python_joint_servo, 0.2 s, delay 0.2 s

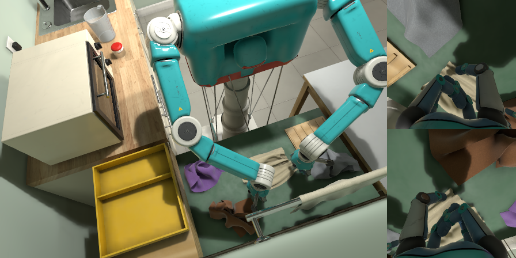R joints 64 17 -83 57 74 -67 -138, 495 -91 794, 0 0 -100, -98 -21 0, 14, tips 0 -21 122, -17 0 78, 0 6 121, 11 0 101. L joints 63 25 -87 75 70 -66 -100, 448 107 795, 0 0 -100, 97 23 0, 24, tips 0 18 118, -18 0 77, 0 -19 123, 11 0 98. Torso joints 539. Base. Camera 670 -264 1773, -48 0 -88, 25 96 -14
right.servo_j([1.111, 0.293, -1.442, 0.987, 1.286, -1.168, -2.403])
right.gripper.move(0.014)
right.move_thumb(0.000, -0.021, 0.122)
right.move_index(-0.017, 0.000, 0.078)
right.move_middle(0.000, 0.006, 0.121)
right.move_ring(0.011, 0.000, 0.101)
left.servo_j([1.099, 0.434, -1.525, 1.305, 1.230, -1.155, -1.750])
left.gripper.move(0.024)
left.move_thumb(0.000, 0.018, 0.118)
left.move_index(-0.018, 0.000, 0.077)
left.move_middle(0.000, -0.019, 0.123)
left.move_ring(0.011, 0.000, 0.098)
torso.move(0.539)
base.move(0.000, 0.000, 0.000)

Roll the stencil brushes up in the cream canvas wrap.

right.gripper.move(0.023)
right.move_index(-0.018, 0.000, 0.079)
right.move_middle(0.000, 0.017, 0.122)
right.move_ring(0.014, 0.000, 0.098)
left.gripper.move(0.031)
left.move_thumb(0.000, 0.021, 0.121)
left.move_index(-0.017, 0.000, 0.079)
left.move_middle(0.000, -0.023, 0.123)
left.move_ring(0.015, 0.000, 0.093)
base.move(0.000, 0.000, 0.001)
